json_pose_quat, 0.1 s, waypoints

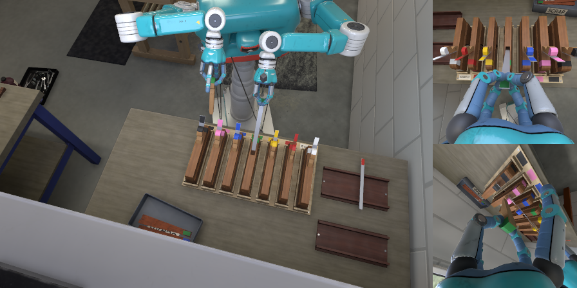R 419 -175 292, 53 -15 -83, 27 96 0, 9, tips 0 -10 121, 76 0 122, 0 12 121, -75 0 122. L 493 -1 237, 65 -16 -75, 29 -85 43, 1, tips 0 7 121, 7 0 121, 0 -8 121, -7 0 121. Base. Camera 1066 -159 1126, -43 -2 -90, 8 99 -7
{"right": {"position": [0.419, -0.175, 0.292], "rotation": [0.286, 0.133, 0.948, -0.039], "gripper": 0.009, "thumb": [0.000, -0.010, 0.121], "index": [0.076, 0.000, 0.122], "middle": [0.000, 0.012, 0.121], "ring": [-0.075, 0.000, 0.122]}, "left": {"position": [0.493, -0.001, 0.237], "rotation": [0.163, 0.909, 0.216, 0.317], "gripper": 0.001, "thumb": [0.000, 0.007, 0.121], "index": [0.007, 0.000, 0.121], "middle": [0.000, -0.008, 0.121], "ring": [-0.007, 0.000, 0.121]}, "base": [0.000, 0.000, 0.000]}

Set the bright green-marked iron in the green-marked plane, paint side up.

{"right": {"position": [0.418, -0.175, 0.292], "rotation": [0.285, 0.128, 0.949, -0.038], "gripper": 0.000, "thumb": [0.000, 0.016, 0.099], "index": [0.077, 0.000, 0.121], "middle": [0.000, -0.028, 0.079]}, "left": {"position": [0.515, -0.008, 0.208], "rotation": [0.159, 0.912, 0.212, 0.314], "gripper": 0.000, "thumb": [0.001, -0.005, 0.113], "index": [-0.012, 0.004, 0.107], "middle": [0.002, 0.002, 0.116], "ring": [0.006, 0.004, 0.113]}, "base": [0.000, 0.000, 0.001]}
